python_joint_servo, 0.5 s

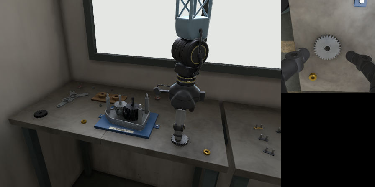R joints -5 72 0 105 19 2 -48, 616 47 59, 1 1 -100, 83 55 1, 67, tips 0 -46 176, 30 125 157, 0 44 178, -30 124 157. Torso joints 837. Camera 147 -300 463, 57 70 -43, 78 -63 1
arm.servo_j([-0.088, 1.249, -0.007, 1.840, 0.329, 0.043, -0.832])
arm.gripper.move(0.067)
arm.move_thumb(0.000, -0.046, 0.176)
arm.move_index(0.030, 0.125, 0.157)
arm.move_middle(0.000, 0.044, 0.178)
arm.move_ring(-0.030, 0.124, 0.157)
torso.move(0.837)

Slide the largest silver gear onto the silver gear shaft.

arm.servo_j([-0.079, 1.296, -0.004, 1.801, 0.322, 0.032, -0.832])
arm.gripper.move(0.066)
arm.move_ring(-0.030, 0.125, 0.157)
